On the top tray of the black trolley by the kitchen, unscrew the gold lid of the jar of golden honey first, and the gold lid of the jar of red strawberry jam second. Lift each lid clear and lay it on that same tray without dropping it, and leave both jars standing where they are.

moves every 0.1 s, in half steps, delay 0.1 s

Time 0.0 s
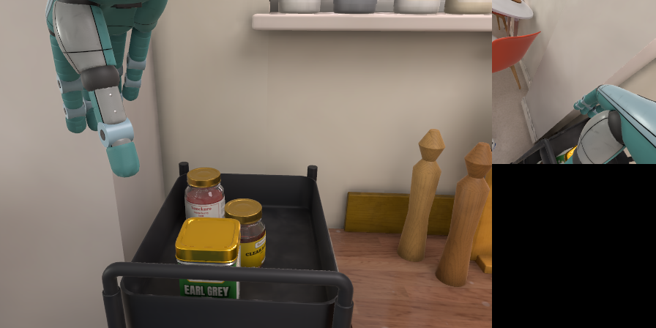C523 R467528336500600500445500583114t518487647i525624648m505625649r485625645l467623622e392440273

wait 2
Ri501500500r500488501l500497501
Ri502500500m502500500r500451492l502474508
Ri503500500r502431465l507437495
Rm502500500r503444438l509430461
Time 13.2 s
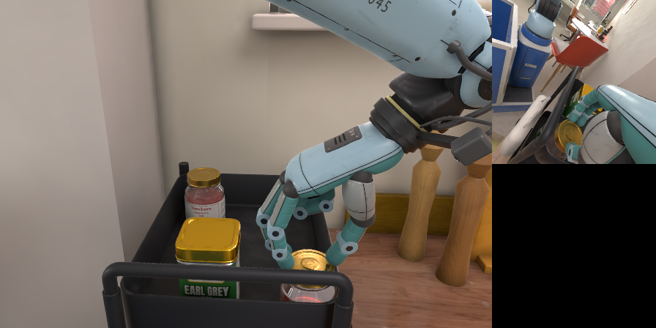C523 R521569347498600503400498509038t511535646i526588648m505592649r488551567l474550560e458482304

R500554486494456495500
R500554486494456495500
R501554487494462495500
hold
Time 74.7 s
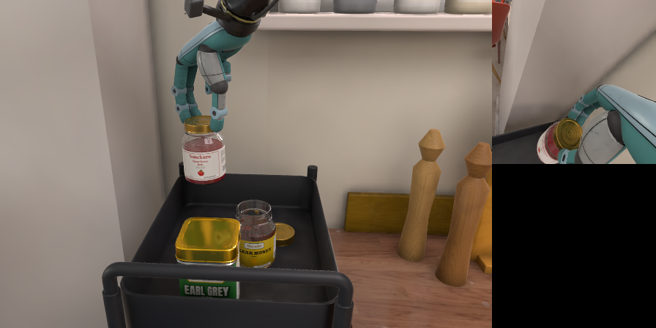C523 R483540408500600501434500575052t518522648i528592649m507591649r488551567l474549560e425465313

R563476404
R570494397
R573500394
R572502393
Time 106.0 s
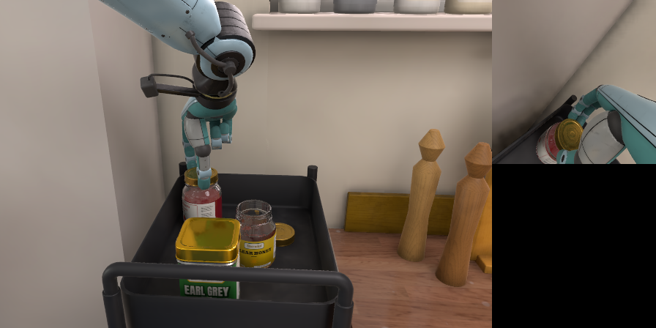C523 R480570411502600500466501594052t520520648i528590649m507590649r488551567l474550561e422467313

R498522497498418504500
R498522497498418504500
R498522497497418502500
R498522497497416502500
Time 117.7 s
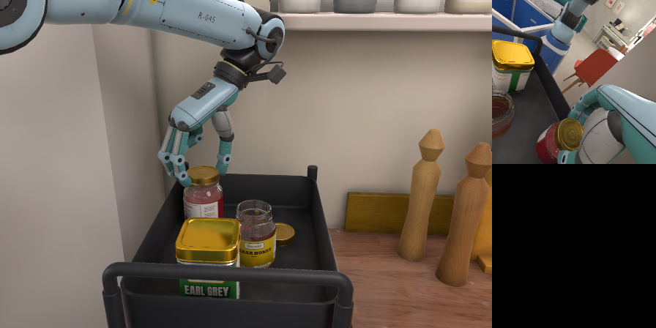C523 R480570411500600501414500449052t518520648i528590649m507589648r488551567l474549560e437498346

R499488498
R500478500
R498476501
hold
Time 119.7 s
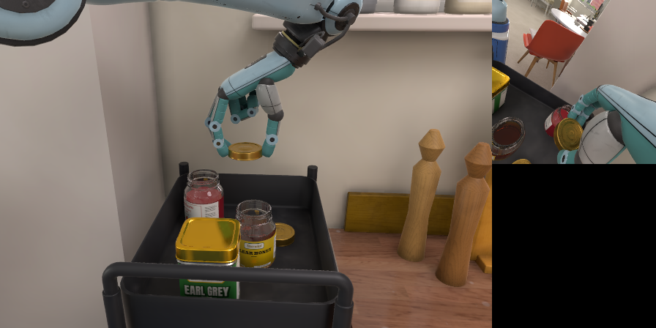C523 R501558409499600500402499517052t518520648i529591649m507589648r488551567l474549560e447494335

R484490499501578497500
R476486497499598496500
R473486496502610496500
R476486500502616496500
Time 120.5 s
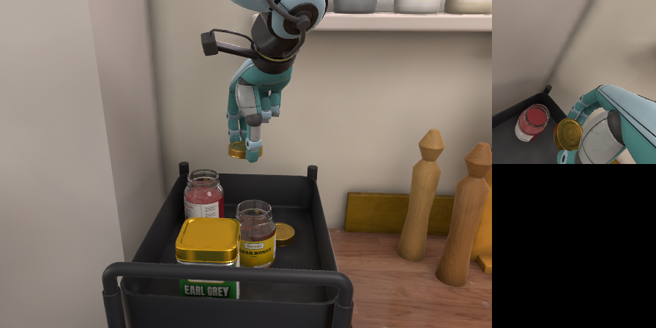C523 R500556409499600499484501599052t518520648i529591649m507590648r488551567l474549560e424465311

R505516504501588497500
R512532504501558497500
R521554505500534500500
R529574504500520500500
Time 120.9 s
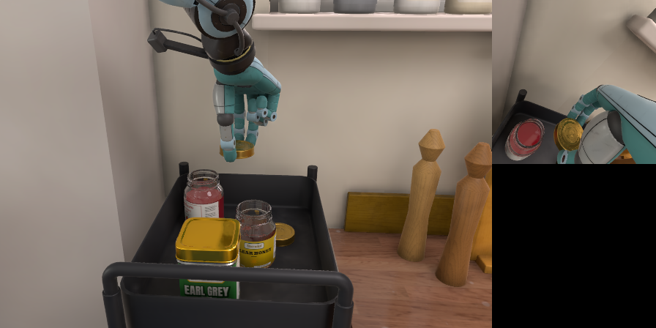C523 R498558409501600500536499593052t519520648i529591649m507589648r488551567l474549560e418461309

R518584502
R501576502
R491574501
R487574499
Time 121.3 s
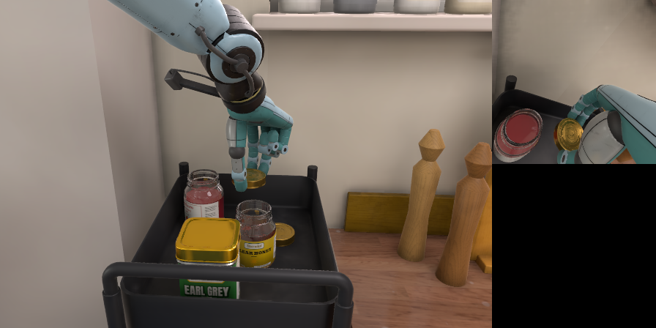C523 R502572409500600500540500592052t519520648i529591649m507589648r488551567l474549560e421464311

R490574500
R493574500500500500500
R498568501
R503560501
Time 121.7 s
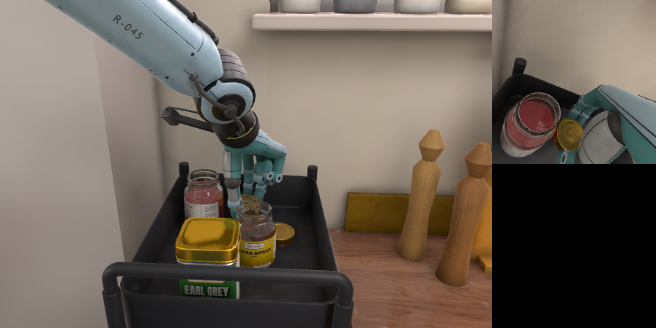C523 R499585409500600500540500592052t519520648i529591649m507589648r488551567l474549560e423469314

R506548501
R506536501
R503520501
hold
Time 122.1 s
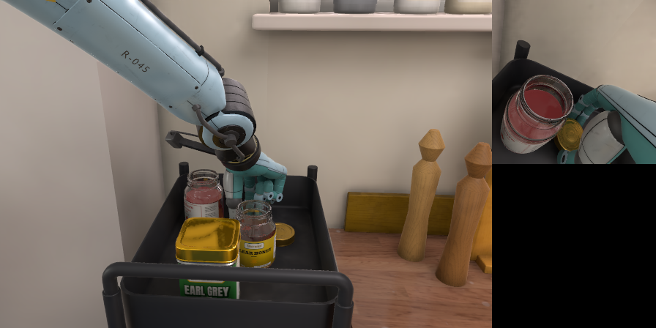C523 R500593409500600500540500592052t519520648i529590649m507589648r488551567l474549560e427475317

hold
R498500501
hold
hold
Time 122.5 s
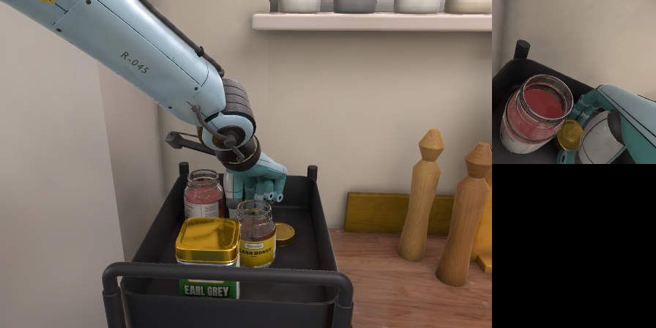C523 R500593409500600500540500592052t519520648i529590649m507589648r488551567l474549560e427475317

hold
Rt502537490
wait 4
Rt501529494i498486498m500487496
Rt500510499i499495500m500495499
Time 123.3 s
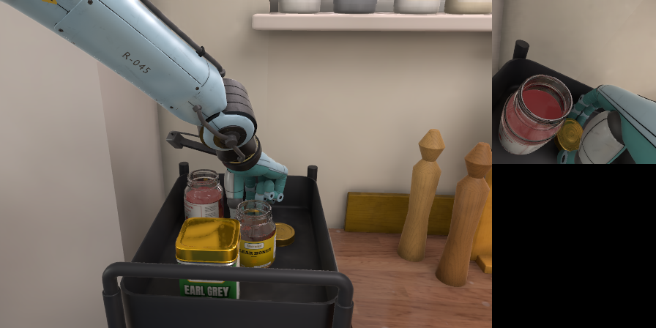C523 R501593410500600500540500592052t518520648i529590649m507589648r488551567l474549560e427475317

Rt500499500i500501500m500500501
Rm500501500
Rt501500500i500501500
Ri500501500m500501500
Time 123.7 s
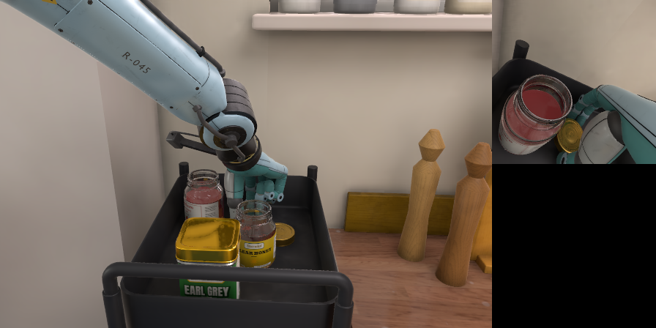C523 R501593410500600500540500592056t518517648i529592649m507591649r488551567l474549560e427475317

Rt500498500i500503500m500503500
Rt500496500i499506500m500505500r500499502l500498502
Rt500497500i499506500m500506500r500496504l500499504
Ri499505500m500505500r500498507l501498507
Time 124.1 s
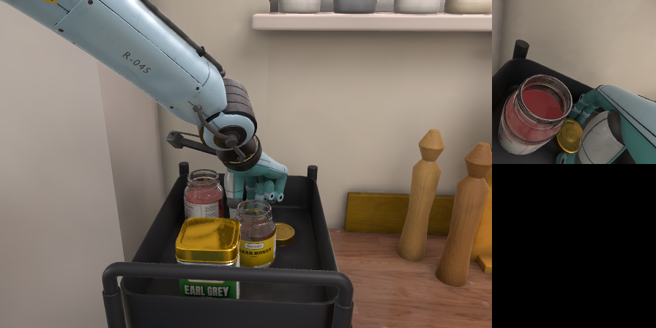C523 R501593410500600500540500592062t518515648i529596649m507595649r488550568l474548562e427475317

R499498498i499503500r500499505
R497486499t500501500i499500500m500500501r500500507l501499506
R496470498t500504500i500498500m500499500
R496444498t500512499i500494500m500495499r500501501l501500500
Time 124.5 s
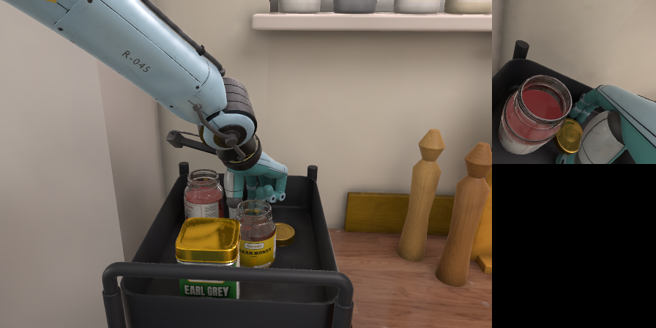C523 R501592409500600500540500592065t518515648i528598649m507598649r488547577l475546569e427475317

R496422498t501518498i500491500m500492499r500500496l501500497
R496402501t500497500i501500500m500500501r500500501l500500501
R496390501t499490501i500502500m500502501
R494386499i500503500l500500502
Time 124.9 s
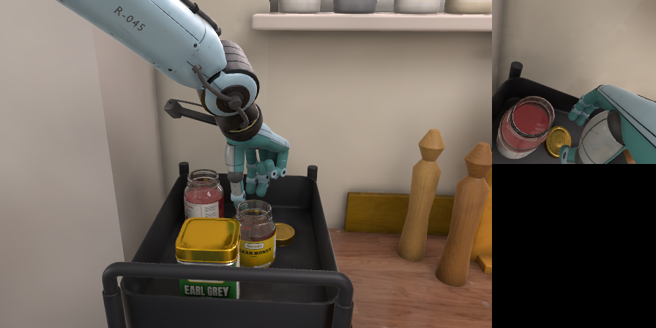C523 R501578409500600500540500592052t519523647i528593649m507594649r488548577l475546570e424469314

R494384499t500497500
R491388494t500496500i500503500m500503500
R485392486t500493500i500507500m500507500
R472408466t500491500i500509500m500509500
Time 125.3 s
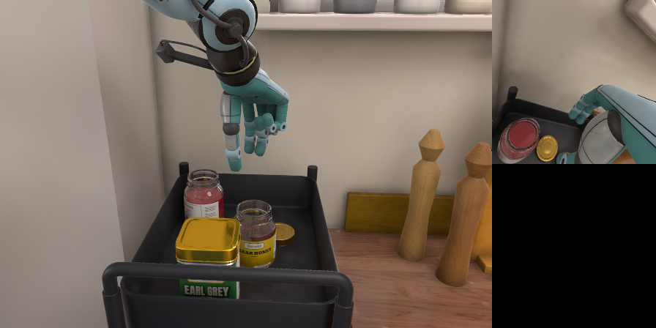C523 R499558409500600500540500592064t518515648i528597649m507597649r488548578l475546571e419461309

R458426449
R448440438
R449448440
R458460453
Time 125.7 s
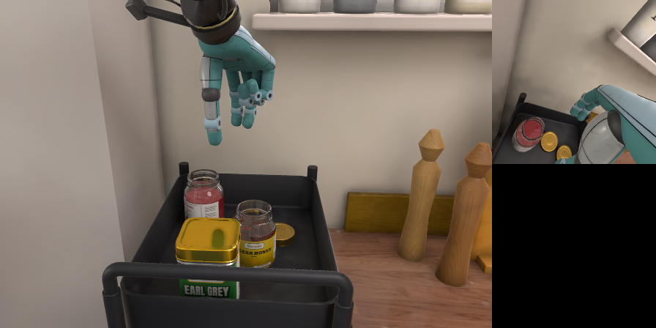C523 R492544400500600500540499592079t518508648i528604649m507604649r488548578l475546571e410454300

R472474466
R483486482
hold
hold
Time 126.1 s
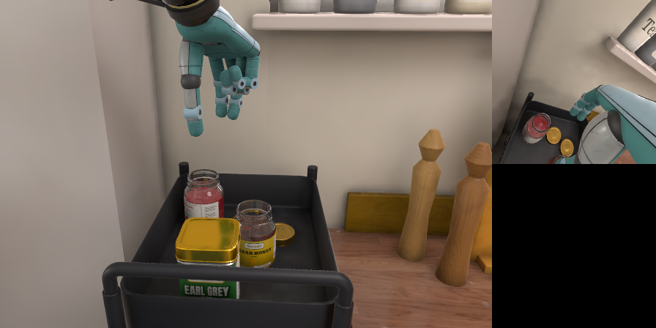C523 R487540394500600500540500592079t518508648i528604649m507604649r488548578l475546571e403450293

hold
hold
hold
R499498498
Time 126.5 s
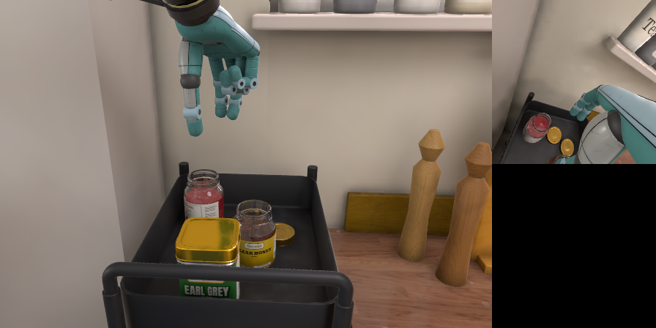C523 R487540394500600500540500592079t518508648i528604649m507604649r488548578l475546571e403450293

hold
hold
hold
hold
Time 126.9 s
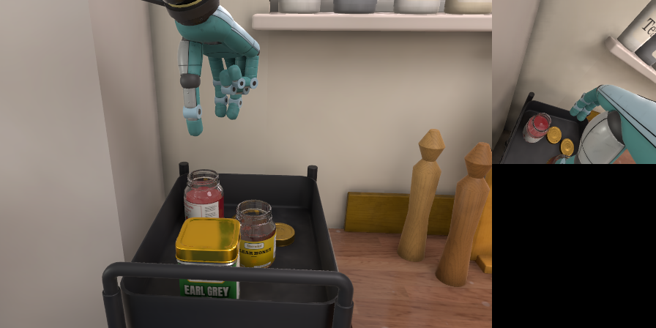C523 R487540394500600500540500592079t518508648i528604649m507604649r488548578l475546571e403450293

done
